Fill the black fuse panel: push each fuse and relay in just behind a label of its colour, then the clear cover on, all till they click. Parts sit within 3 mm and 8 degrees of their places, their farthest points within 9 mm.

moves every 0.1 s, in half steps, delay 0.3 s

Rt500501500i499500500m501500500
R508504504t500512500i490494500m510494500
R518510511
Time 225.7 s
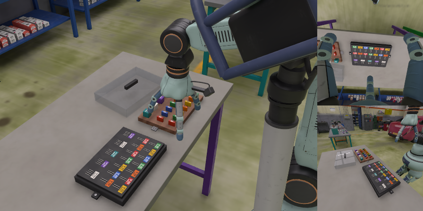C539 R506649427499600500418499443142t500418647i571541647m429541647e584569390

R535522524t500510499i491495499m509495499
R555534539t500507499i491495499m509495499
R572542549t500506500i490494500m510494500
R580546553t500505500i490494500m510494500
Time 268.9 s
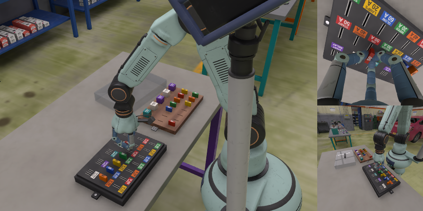C539 R465706455500600500449500414003t500488645i504507644m495507642e521578445

R502516499
R502520499
R501518502
R501516502
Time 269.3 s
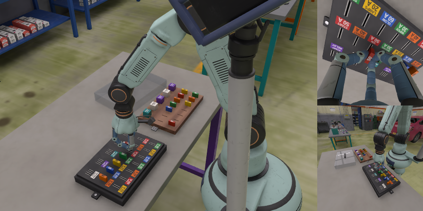C539 R465708455500600500449500414003t500488645i504507644m495507642e520578445

R500520500
R500522500
R500524500
R500518500
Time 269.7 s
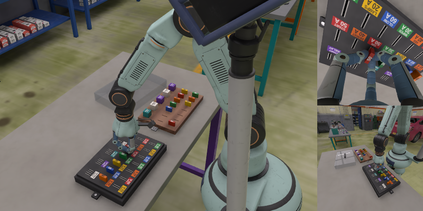C539 R465711455500600500449500414003t500489645i504507644m495507642e517580445

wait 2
R500508500t500520488i478485482m520486483
R500500500t500501500i499500500m501500500
R500500500t500498500i501501500m499501500
R500498500t500496500i503502500m497502500
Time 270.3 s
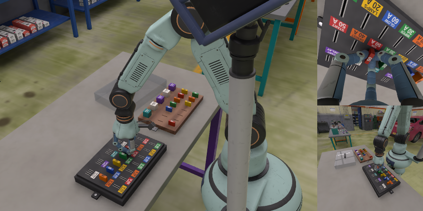C539 R465712455500600500449500414003t500489645i504507644m495507642e517580446

R500488500t500497499
R501472502
R508460514i504501500m498500500
R519454533m498500501
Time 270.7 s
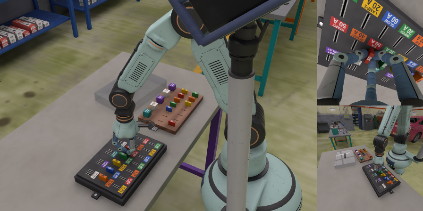C539 R465712455500600500449500414010t500485645i507509644m492509643e518579445

R535464559t500499501i505500501m497500502
R548478579t500498501i505500501m495500502
R554490592t500497501i505500501m494500502
R554498592t500498501i504500501
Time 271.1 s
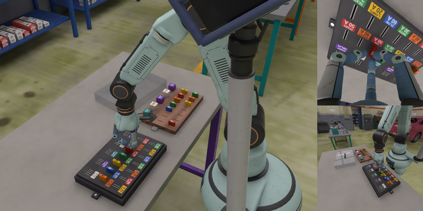C539 R468703460500600500449500414014t500484645i511510644m490510643e526576446

R554500592
R554500592t500499501m498501501
R554502594i501500501
R553502593
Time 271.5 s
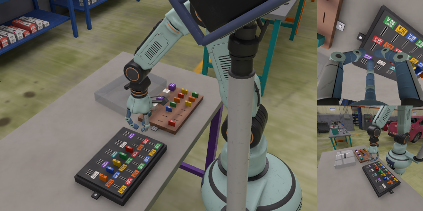C539 R480701479500600500449500414022t500481646i516510646m484509646e531575450

R554500592500500500500
R554500592
R553502593
R554502594
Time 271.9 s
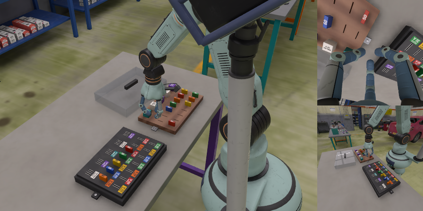C539 R492701500499600500449500414024t500480647i517510647m483510646e533576457

R554504594
R551510591
R547526582
R539542568
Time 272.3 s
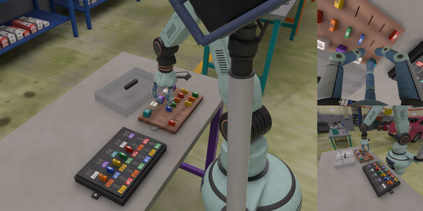C539 R504701520499600499449499414024t500480647i517510647m483510646e534579467

R525556541
R509560516
R500546503
R499528498
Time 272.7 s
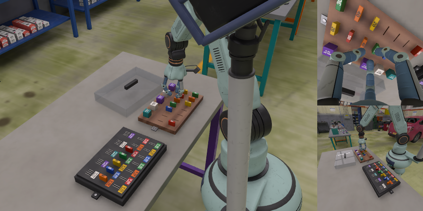C539 R513708537500600499449499414024t500480647i517510647m483510646e534585480

R499512498
hold
hold
R500500500
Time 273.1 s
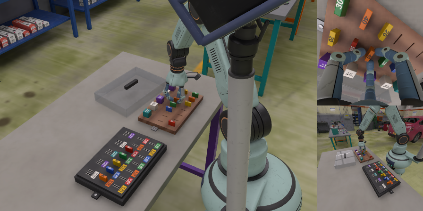C539 R514717538500600500449500414024t500480647i517510647m483510646e532588483

Rt500505500i496497500m504498500
hold
Rt500506500i495497500m504497500
Rt500505500i495498500m504497500
Rt500501500i495497500m500499500
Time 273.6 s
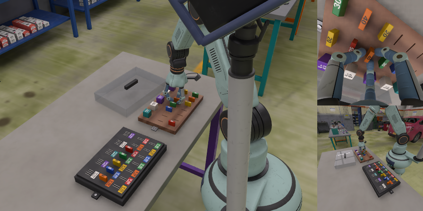C539 R514717537500600500449500414018t500484647i515508647m485509646e532588483

Rt500515491i482489488m518489488
Rt500530480i467480470m534480470
Rt500539468i462476454m539476455
Ri466476459m534477460
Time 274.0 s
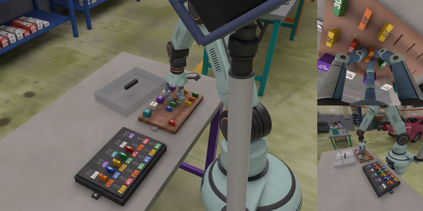C539 R514717537500600500449500414009t500486647i509506646m490507645e532588483

Rt500537470i464476457m534477460
hold
hold
R500488500
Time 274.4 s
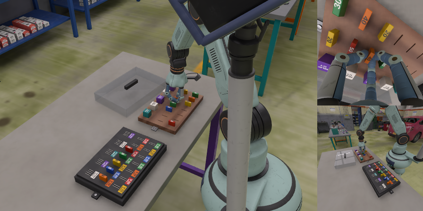C539 R514717538500600500449500414003t500488645i505507644m496507642e532588483

R499472498i465476457
R496448491t500536471
R489430481
R476434456
R461452432
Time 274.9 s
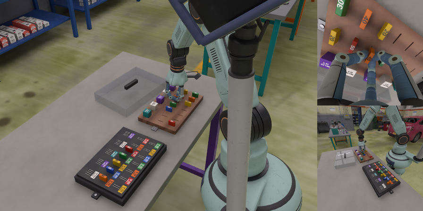C539 R513712537500600500449500414003t500488645i505507644m496507642e534585479

R451472419
R449488413
R447496410
R447498410
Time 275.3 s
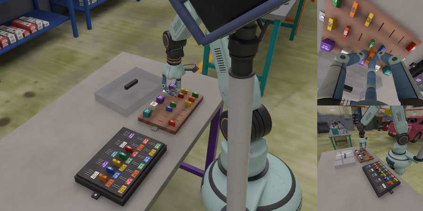C539 R507700526500600501449501414003t500488645i505507644m496507642e535578466

R448500412
R448500412
R447502410
R447500410
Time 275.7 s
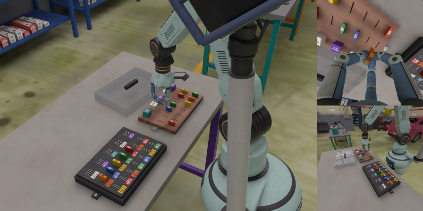C539 R495699506500600501449501414003t500488645i505507644m496507642e534575456

R447500410
R445502411500500500500
R447508413
R451512419
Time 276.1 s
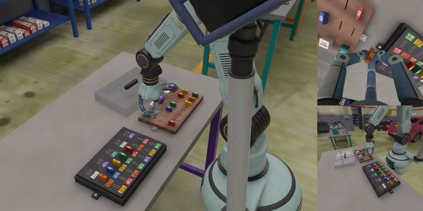C539 R484699486500600501449500414003t500488645i505507644m496507642e533574450

R460522435
R472532454
R485530476
R494522492
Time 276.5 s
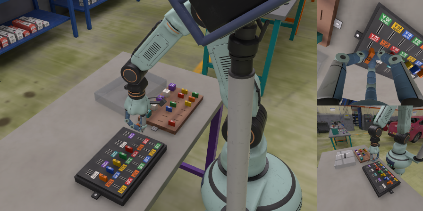C539 R473701468500600501449501414003t500488645i505507644m496507642e528575447

R499512498
R500504500
hold
hold
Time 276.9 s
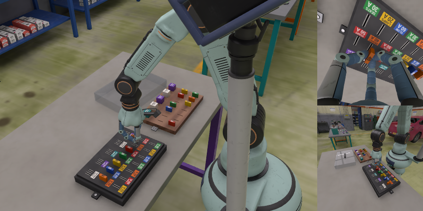C539 R470706463500600500449500414003t500488645i505507644m496507642e523577447

R501508502499500498500
R500516503496500498500
R498518501
R500516500
